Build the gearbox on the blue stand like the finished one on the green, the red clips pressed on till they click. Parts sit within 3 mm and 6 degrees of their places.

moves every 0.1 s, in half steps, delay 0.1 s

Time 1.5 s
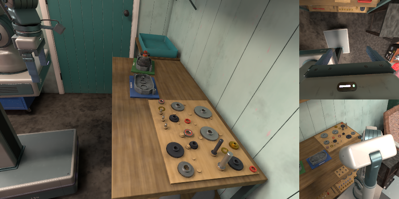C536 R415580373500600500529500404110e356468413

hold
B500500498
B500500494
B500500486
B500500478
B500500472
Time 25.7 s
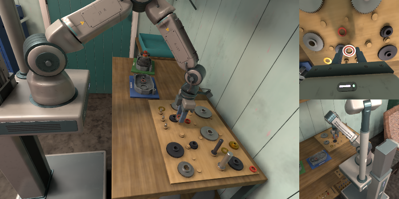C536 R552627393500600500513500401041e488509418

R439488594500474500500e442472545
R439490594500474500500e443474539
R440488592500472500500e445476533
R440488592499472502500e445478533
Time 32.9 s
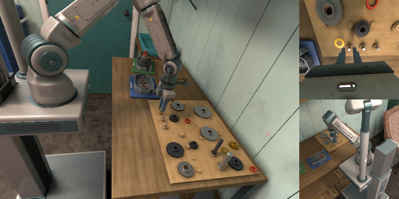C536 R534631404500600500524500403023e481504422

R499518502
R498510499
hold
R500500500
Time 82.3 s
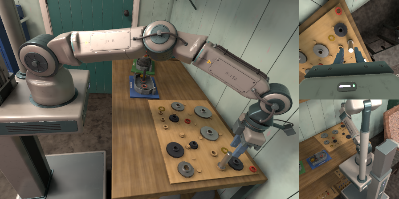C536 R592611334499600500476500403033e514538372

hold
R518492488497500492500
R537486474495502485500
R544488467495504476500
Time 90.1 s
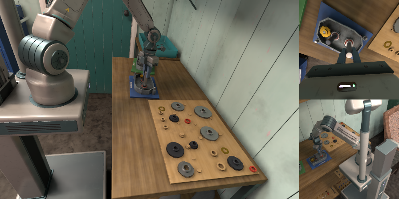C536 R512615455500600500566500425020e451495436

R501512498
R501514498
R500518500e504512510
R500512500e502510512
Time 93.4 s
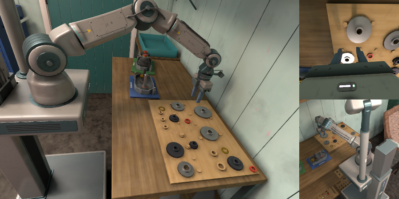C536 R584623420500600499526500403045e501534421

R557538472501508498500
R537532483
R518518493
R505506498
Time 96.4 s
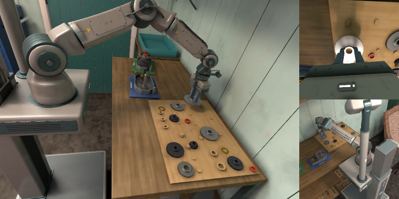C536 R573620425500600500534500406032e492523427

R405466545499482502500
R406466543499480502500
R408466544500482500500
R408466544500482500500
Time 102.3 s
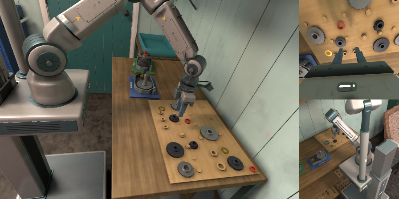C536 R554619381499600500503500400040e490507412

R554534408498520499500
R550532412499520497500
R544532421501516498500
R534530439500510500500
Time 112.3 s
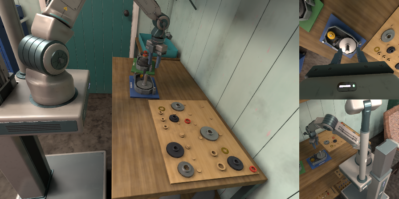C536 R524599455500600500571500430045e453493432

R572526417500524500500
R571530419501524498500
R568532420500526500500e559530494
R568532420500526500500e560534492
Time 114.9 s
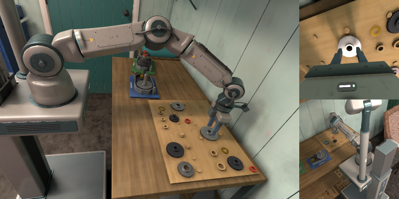C536 R591631376500600500500500400045e511540399

R501514498498500499500
R500506500
hold
R500500500
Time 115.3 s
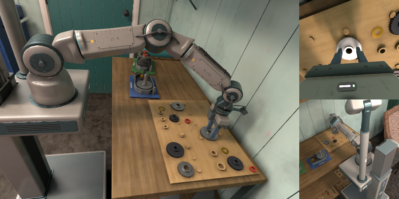C536 R591634376500600500500500400045e512542399

hold
R500500500500500500460
R500500500500500500460
R500500500500500500460
R500500500500500500490
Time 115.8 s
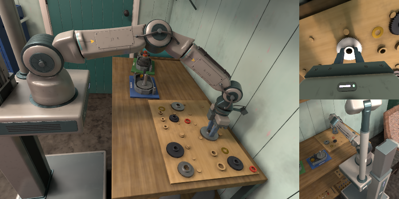C536 R591634376500600500500500400032e512542399

R499496502500500500490
R493478506500498500490
R485458515500496500500e486466522
R466448535500492500500e472444540
R444454555500488500500e462432555
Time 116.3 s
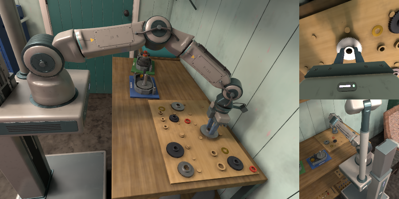C536 R589629378500600500502500400032e509535403

R433462567500486500500
R428468569499484502500
R427474571499482502500
R427474571500480500500
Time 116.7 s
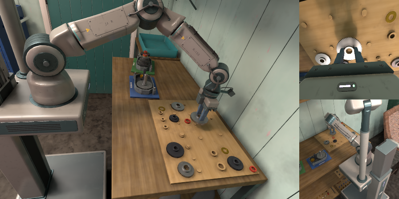C536 R574622393500600500513500401032e497520415

R427472571500480500500
R427472571500478500500e440452540
R428474569499478502500
R427474571499478502500
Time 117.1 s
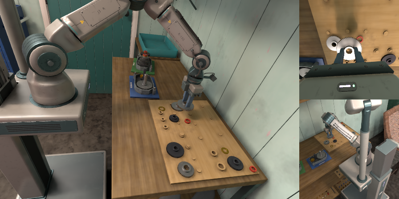C536 R559617408501600500529499404032e484509424

R429472572502478501500
R429472572502478501500
R428474569500478500500e436464523
R428474569500480500500
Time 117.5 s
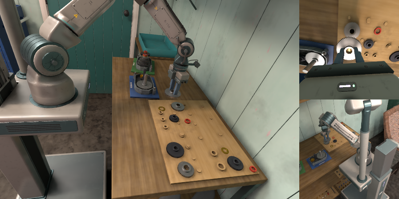C536 R543611424500600500544500410032e470499428

R427474571499480502500
R428474569499480502500
R429474570500482500500
R429474570500484500500
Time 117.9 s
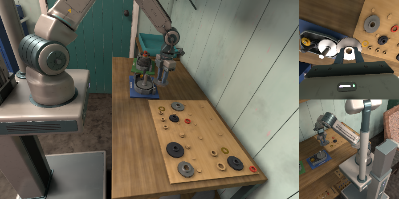C536 R530607437500600500556500417032e460494430

R431480566500484500500e443484511
R438488561500486500500
R455504544
R474516526502496501500
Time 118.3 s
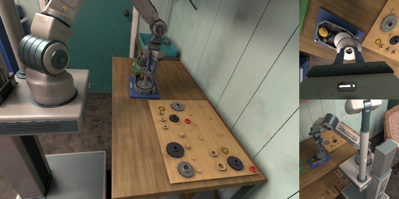C536 R514603454501600499566499425032e447491433

R489514511
hold
hold
hold
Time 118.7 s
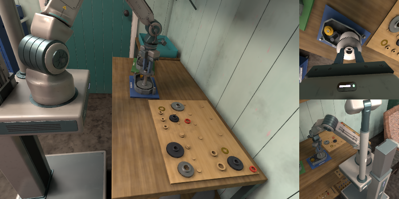C536 R512606456500600500566500425032e447491434

R499504497
R499510497
R498514499
R500512500
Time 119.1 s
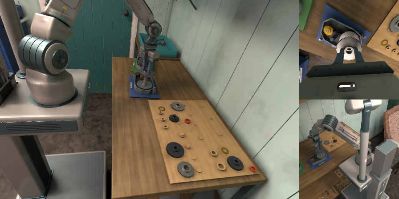C536 R511608456500600500566500425032e447492434

R501506498
hold
hold
hold
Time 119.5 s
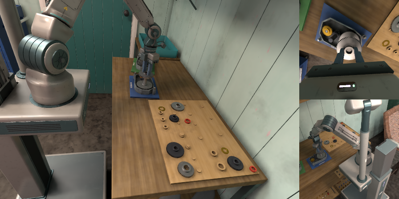C536 R511609455500600500566500425032e448492435

hold
R498516499
R498536499
R500550500
R501552498
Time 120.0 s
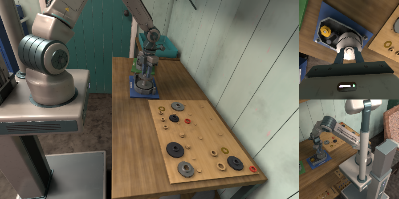C536 R511616456500600500566500425032e451496437

R501542498
R501530498500500500510
R498514499500500500508
R498504499
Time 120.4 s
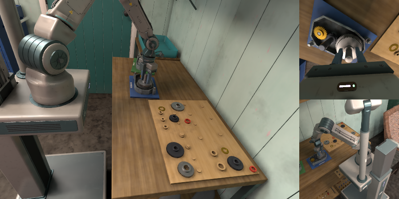C536 R512623455500600500566500425040e454499439

hold
hold
hold
R500474500e483492499
R500448500e472478490
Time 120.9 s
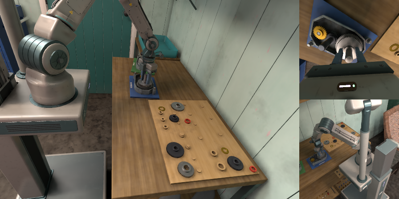C536 R511623455500600500566500425040e454499439

R501426498500502500500
R507416488500504500500
R526430463500510500500
R541454439499514502500
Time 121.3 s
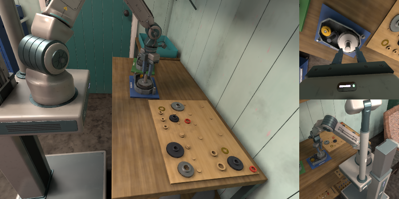C536 R514605452501600501563500423040e448491433

R551486424497518501500
R556508417498522499500
R555524417500522500500e551518493
R556530417500524500500
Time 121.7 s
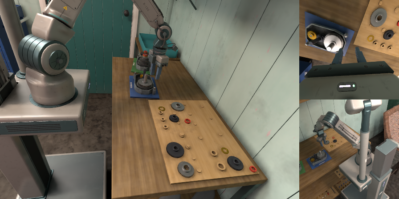C536 R525606435500600500551500414040e457491429

R556532417500524500500
R556530419500524500500
R554530418500524500500
R554530418500524500500e558532485
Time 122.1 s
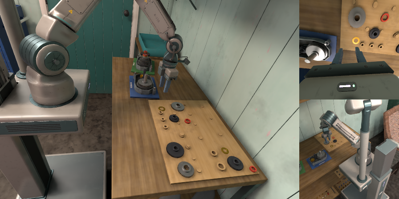C536 R537612417499600500535500406040e470497425

R553534420501522498500
R551540424499520497500
R546548432498518499500
R536554446500514500500
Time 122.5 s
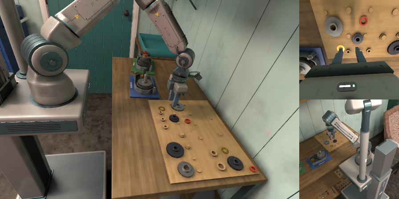C536 R548621400500600500520500402040e483506421

R523550466500510500500
R511540483
R503522497
hold
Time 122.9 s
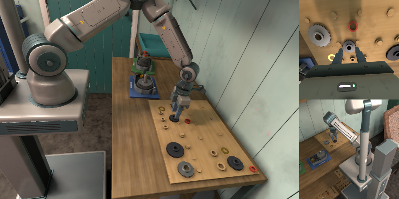C536 R551630396499600500515500401040e490512419

hold
hold
hold
R501512498
R501522498501502498500
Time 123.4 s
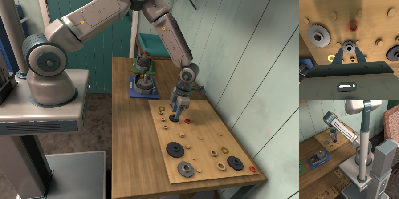C536 R551630396500600500516500401040e490512419

R500522500
R500514500500500500500
hold
hold
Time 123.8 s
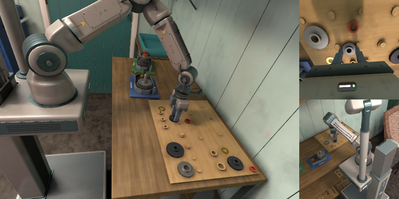C536 R551634396500600500515500401040e492514419

hold
R498500499500500500461
hold
R500500500
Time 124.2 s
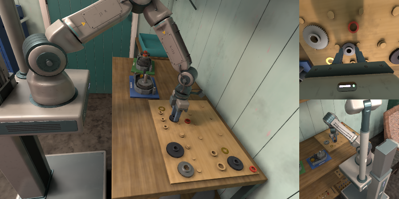C536 R551634396500600500515500401026e492514419

hold
R499496502
R497476507500498500500e485488509
R490454518500494500500e470472514
R475446544500486500500e455460520
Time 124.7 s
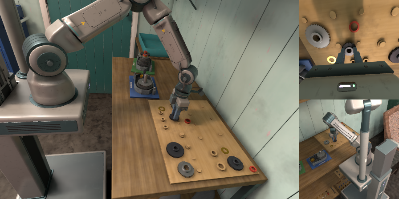C536 R550629398500600500517500401026e489511420

R461450568500476500500e443456526
R452456584500470500500e438458528
R450460588500466500500e439462526
R453464587500464500500e443468522
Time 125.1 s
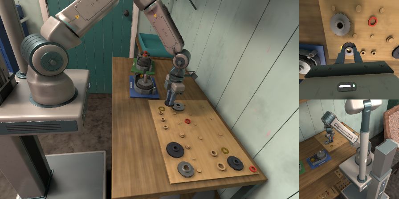C536 R542621412500600500534500406026e479504424

R454466585499462502500e445472518
R454466583499462502500e448474515
R456466579502462501500e450476511
R457468577502464501500e452478510
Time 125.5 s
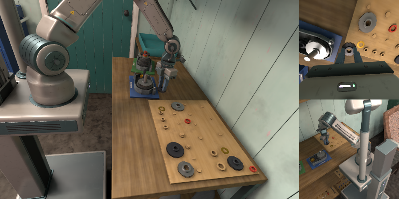C536 R531612432500600500562500421026e464496429

R456468579500464500500
R455466581500462500500
R453464582500462500500
R451466586500464500500
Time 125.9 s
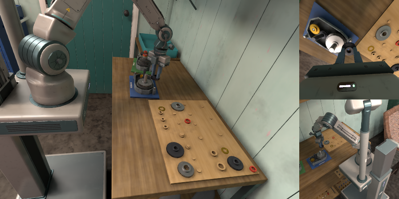C536 R521605450500600500581500442026e454492431

R450470588500466500500
R453482587500468500500e468502519
R457498577502474501500e475510524
R470518555502484501500
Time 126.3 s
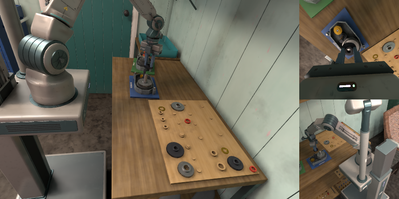C536 R511601468500600500593500462026e447492434

R486530529500492500500
R497522507
R498508499
hold
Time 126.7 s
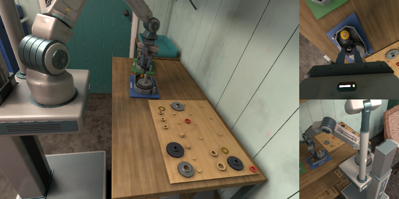C536 R509606472500600500594500465026e447494437

hold
R501504498
R499510497
R499514497
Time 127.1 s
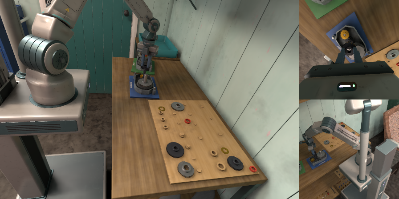C536 R509607472500600500594500465026e448495437

R500514500
R500508500
hold
hold
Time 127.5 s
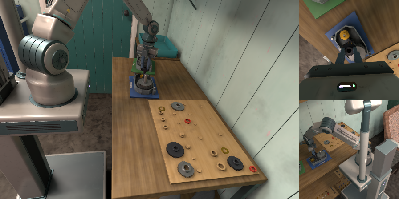C536 R509609472500600500594500465026e448496438

R500518500
R500538500
R501552498
R501552498
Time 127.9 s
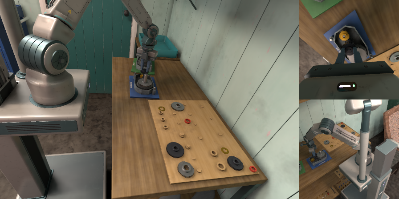C536 R509616472500600500594500465026e451499440

R501544498
R500530500500500500511
R500514500
R500504500
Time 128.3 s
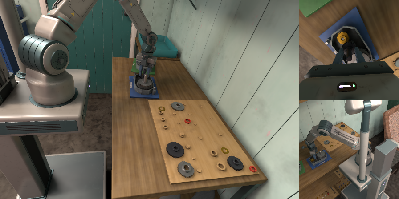C536 R509623472500600499594500465036e453503443

hold
hold
hold
R500474500
R500446500e480474485
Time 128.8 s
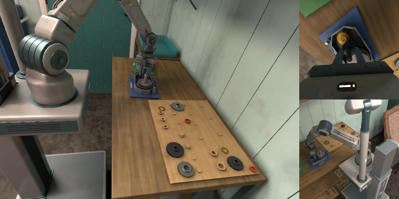C536 R509622472500600499594500465036e453502442

R502422496500502500500e473464478
R508412492500506500509e474460469
R528420475500516500500e490466468
R546440452500524500500e506478470
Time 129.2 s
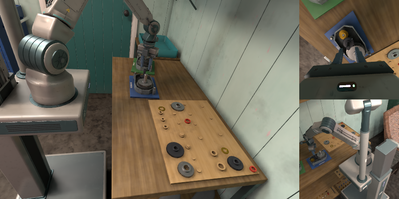C536 R512604469500600500592500460045e448494436

R561476437500530500500e525496482
R568508431500534500500
R567532433500536500500
R566540435500536500500
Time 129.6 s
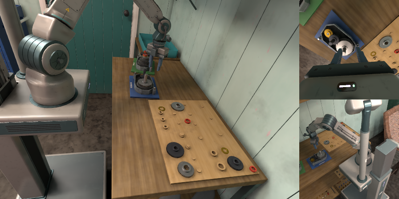C536 R525604455500600500579500439045e456495434

R563542438500536500500
R562544439500536500500
R560544439500536500500
R561544437500536500500e555542499
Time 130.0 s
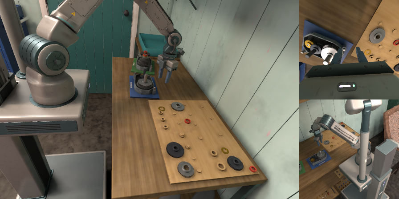C536 R539613441500600500560500420045e468502433

R565546434500534500500e557546498
R566548435501532498500
R563546438501530498500
R554542443500526500500
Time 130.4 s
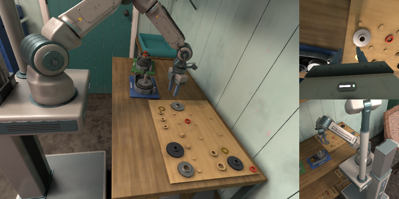C536 R553623427500600500538500408045e481513431

R541536459500516500500
R526530474
R511518489501502498500
hold
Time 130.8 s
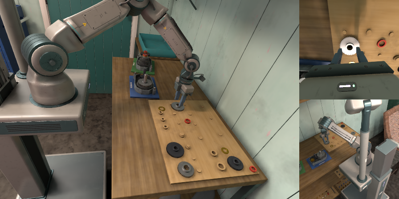C536 R559630421500600500531500405045e488518429

hold
R500498500
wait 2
R501510498
R503522499
